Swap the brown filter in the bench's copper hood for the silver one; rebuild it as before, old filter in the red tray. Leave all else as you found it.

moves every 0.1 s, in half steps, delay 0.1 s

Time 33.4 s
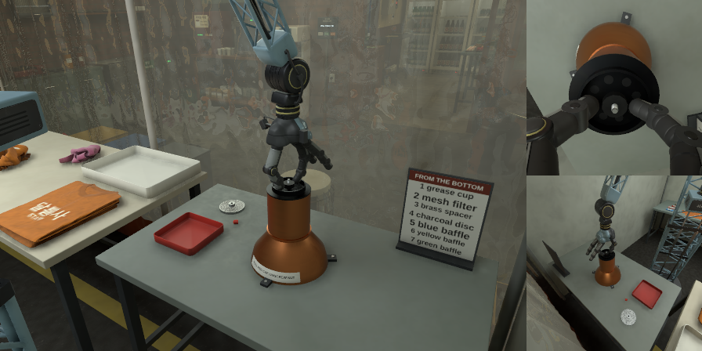C524 R513605474500600500584500554036t500469676i530624657m500528678r470624657e459440440

R500500500500618500500
R499500502500618500500
R500502500500618500500
R500500500500616500500
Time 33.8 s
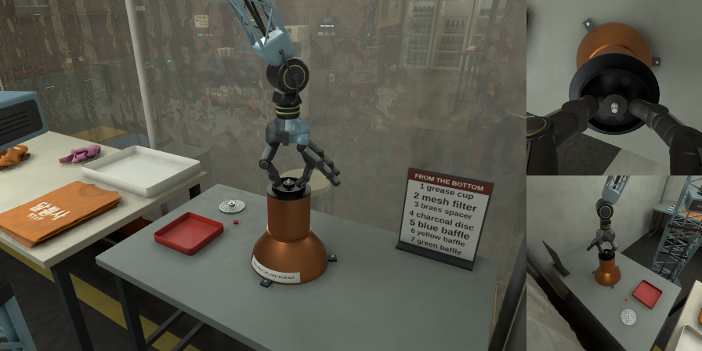C524 R513605474500600500597500474036t500469676i530624657m500528678r470624657e453439451

R500502500500616500500e477510549
R497502501500618500500t500503500m500498500
R498504499500618500500t500501500m500499500
R500502500500604500500t500511497i500497503m500484495r500497503
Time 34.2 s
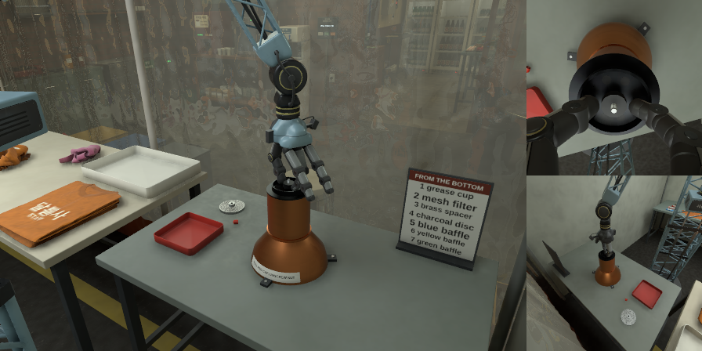C524 R513605474500600500546500411034t500470676i530624657m500528678r470624657e449441462

R500502500500562500500t500502500i500501500m500499500r500501500
R500500500500510500500t500503499m500496499r500501500
R500498500500450500500t500514495i500497503m500479492r500496504
R500500500500408500500t500525490i500493506m500462482r500493506
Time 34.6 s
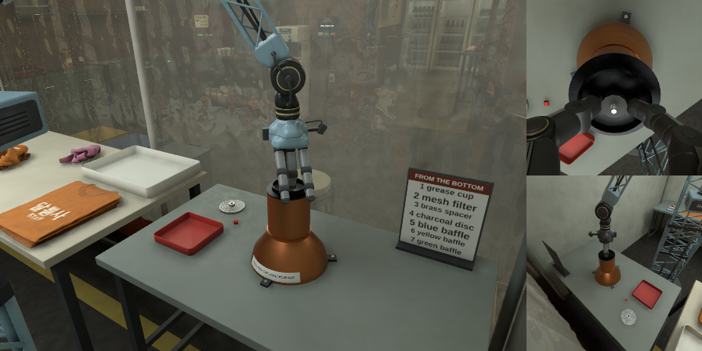C524 R513606474500600500515500401028t500473675i530624657m500525677r470625656e445443468

R500498500500388500500t500527489i500490508m500460480r500490508
R500498500500386500500t500525490i500491507m500463482r500491507
R500498500500388500500t500522491i500493505m500467485r500492506
R500498500500388500500t500519493i500497502m500471488r500492505
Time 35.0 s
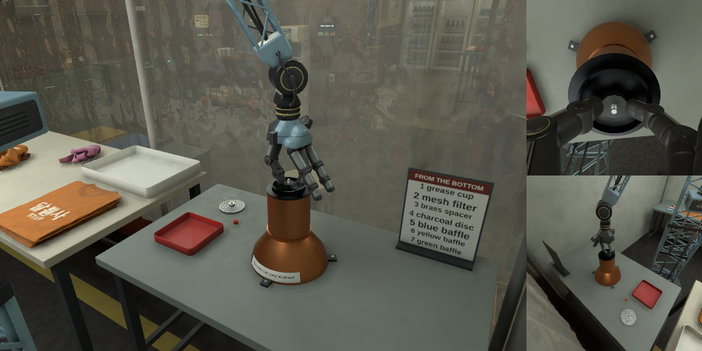C524 R513606474500600500579500439023t500476675i530611668m500522676r470614666e450441459

R499498502500388500500t500516494i500499501m500474489r500492505
R499498502500388500500t500515495m500476491r500493504e527494439
R499498502500388500500t500513496m500478492r500492504
R497498501502388501500t500512496m500479492r500493504
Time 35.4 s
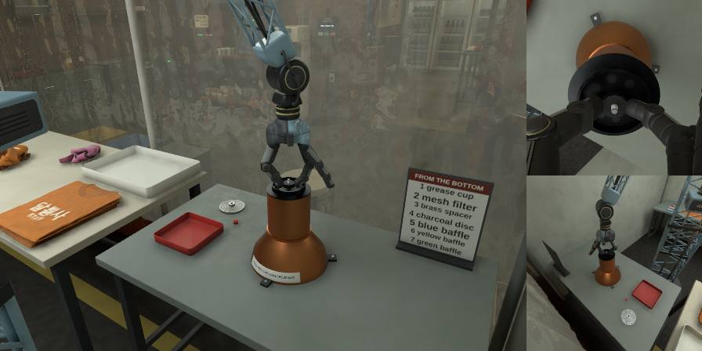C524 R514606474500600499599500512024t500475675i530608670m500523677r470605671e455440449

R497498501502388501500t500511496m500481493r500494503
R497498501500388500500t500510497m500483494r500494503
R497498501500388500500i500499500m500484494r500496502
R497498501500388500500t500509497r500497501
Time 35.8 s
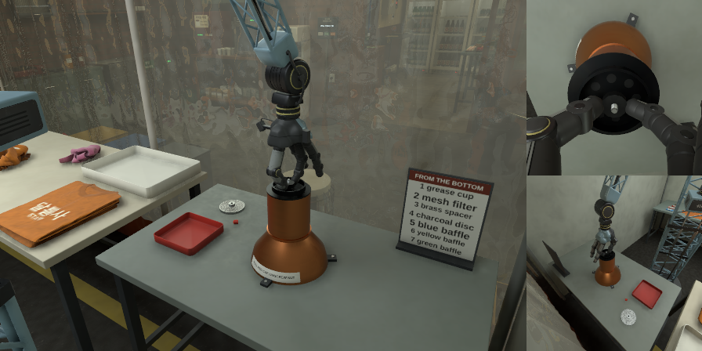C524 R514606474501600500561500579024t500475675i530608670m500523677r470597675e460440438

R496500500500388500500t500509497i500499501m500485495r500498501
R496500500500388500500t500508497i500495503m500486495
R496498500499388502500
R497498498499388502500i500498501m500487496
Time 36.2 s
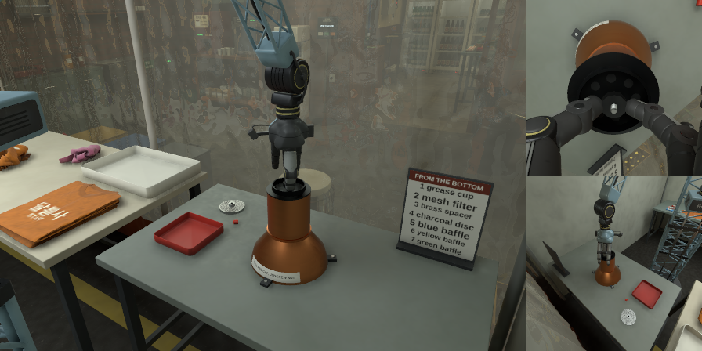C524 R514606474501600500487500599025t500475675i530605672m500523677r470595676e464442427

R497500498500390500500i500499501
R497500498500392500500t500510497i500498501m500485495
R497498498500396500500i500499500e520526444
R497500498500398500500i500502498m500486495
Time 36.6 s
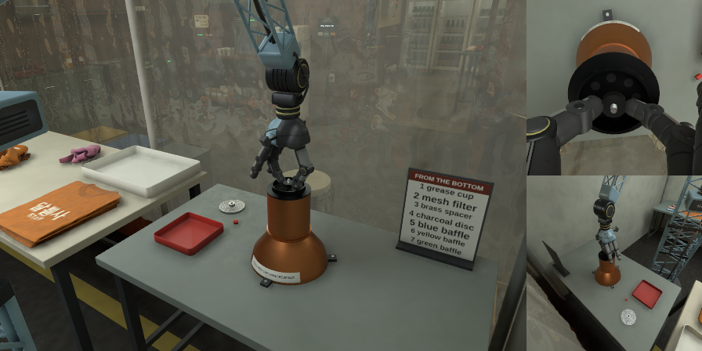C524 R514605474500600500422500563025t500474675i530602674m500523677r470595677e468446417

R498498496500398500500t500509497i500500499
R498498496500398500500t500508498i500497502m500487496
R498500496500400500500i500494503m500488496
R498498496500402500500i500495503e514530454
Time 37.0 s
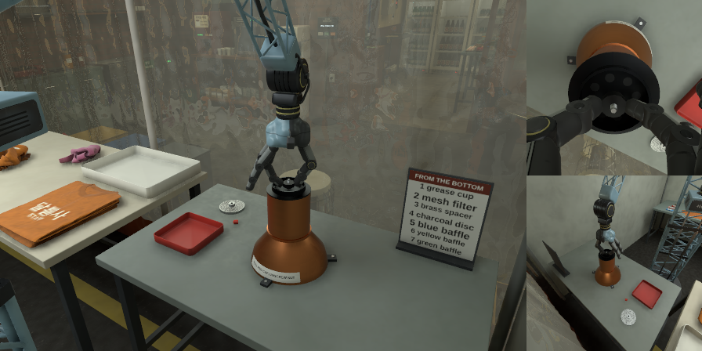C524 R513605474500600500400500496025t500474675i530601674m500523677r470595677e472452407

R498500496500402500500t500505499i500499500m500494498e521552431
R498500499500404500500t500501500i500503498m500499500e528584404
R499500497500412500500t500500499i500504498m500501500e526598396
R499500497501444498500t500500499m500501500e516572432
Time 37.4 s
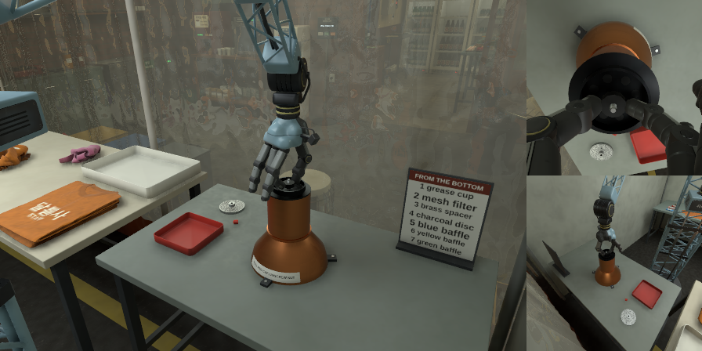C524 R513605474500600500424500435026t500473676i530600674m500523678r470595677e476462394

Rt500499500m500501500
R496500502t500499500m500502500
Rt500498500m500503500
R500500500500500500500
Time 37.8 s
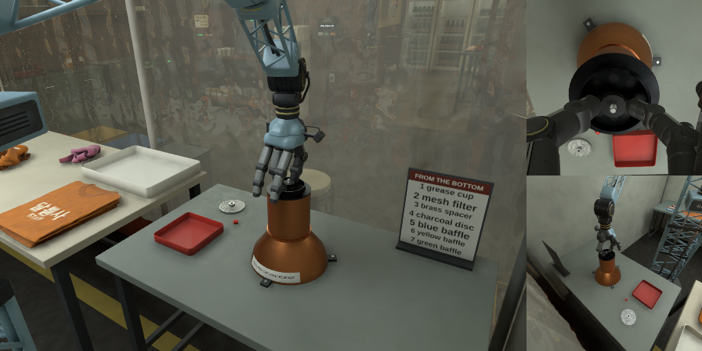C524 R513605474500600500437500423029t500472676i530602673m500524678r470595677e478471385

R500500500
Ri500506496m500501500r500509496
R500500500500520500500i500514491m500501500r500517491
R500498500500552500500t500499500i500515490m500502500r500517490e498488511
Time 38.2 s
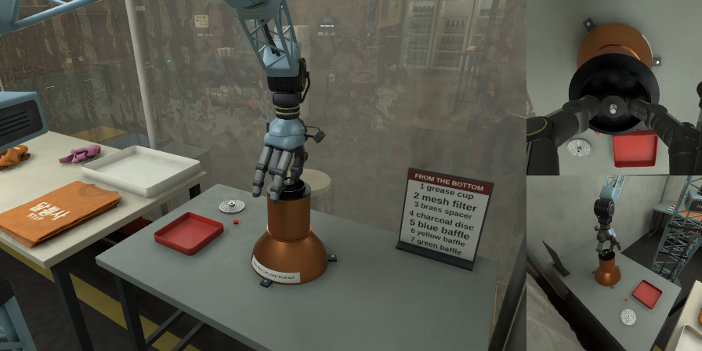C524 R513605474500600500436500423033t500470676i530605672m500527678r470599675e478471385

R499498502500578500500i500515489r500513491
R497498501500590500500i500510492r500511492
R498498499499594502500i500507494r500512491e487448548
R498498499501594503500e477420584
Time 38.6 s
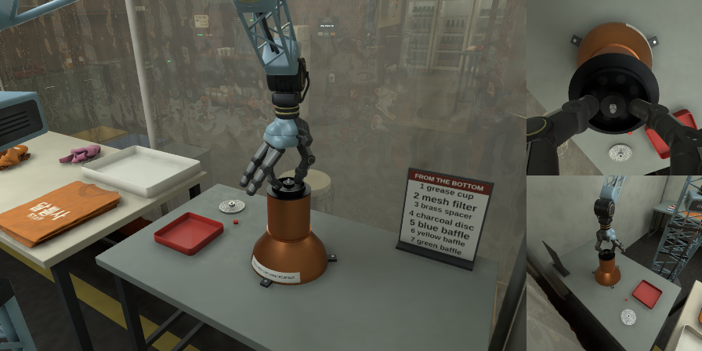C524 R513605474500600500406500466035t500470676i530621660m500528678r470618663e477467389

R501498503500596500500i500502498r500505496e471416597
R501496503500598500500r500503497
R500498500500600500500i500501499
R502498497500600500500
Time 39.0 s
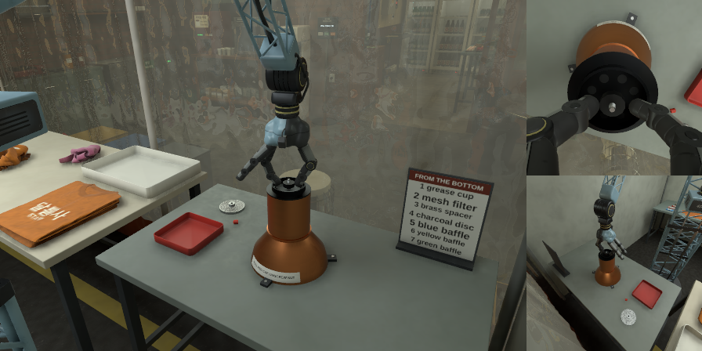C524 R513605474500600500406500533036t500469676i530624657m500528678r470624658e472453404

R500498500500600500500
R497500501499600502500
R498500499499604502500
R500500500500606500500
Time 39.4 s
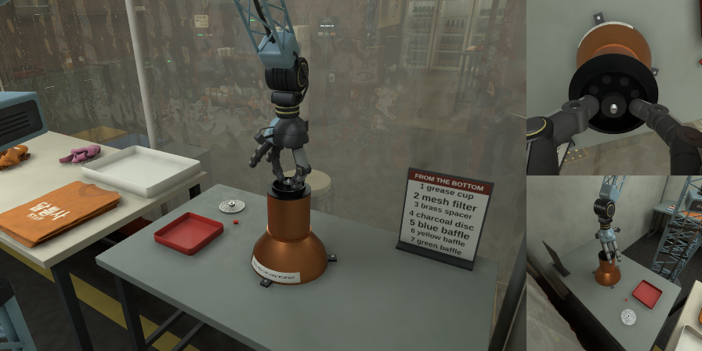C524 R513605474500600500450500586036t500469676i530624657m500528678r470625657e469447414

R499500502500608500500e481480547
R497498501500608500500
R499500497500610500500
R500498500500612500500
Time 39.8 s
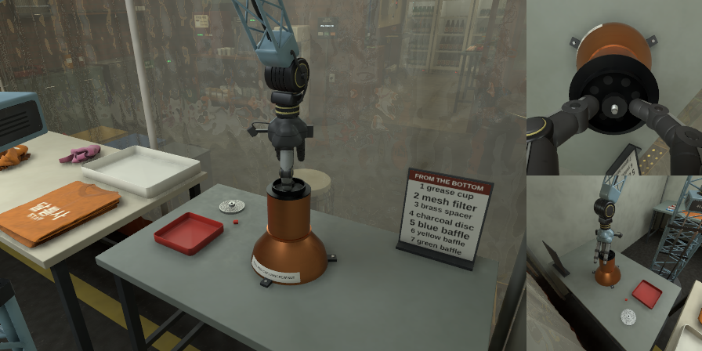C524 R513605474500600500523500597036t500469676i530624657m500528678r470625657e465443424

R499500502500612500500
R500500500500610500500
R501500498500610500500
R500498500500612500500
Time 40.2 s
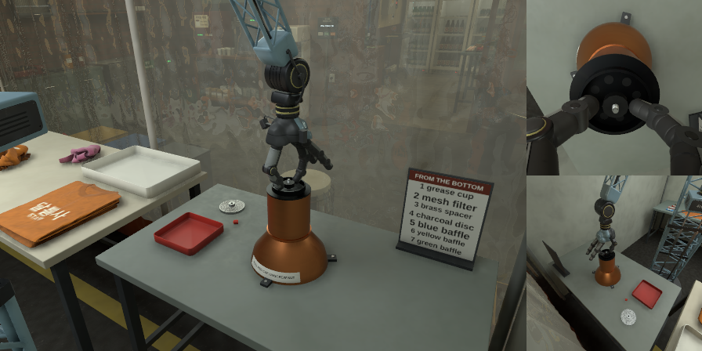C524 R513605474500600500585500553036t500469676i530624657m500528678r470625657e460440435

R499498502500612500500e479496546
R499500502500610500500
R500502500500610500500
R498502499500612500500
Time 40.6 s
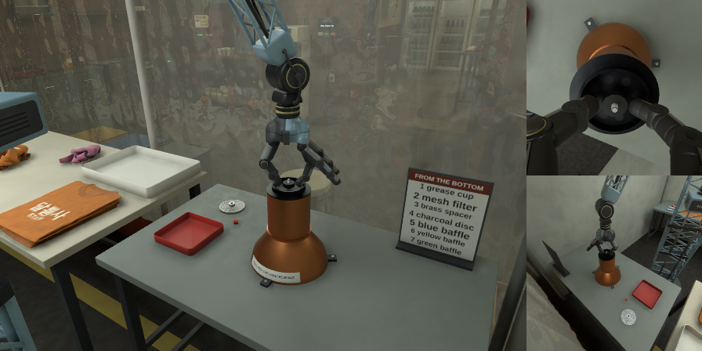C524 R513605474500600500597500478036t500469676i530624657m500528678r470625657e456439445

R497502501500612500500
R498502499500610500500t500501500
R500502500500610500500t500504500m500496500
R500502500500608500500
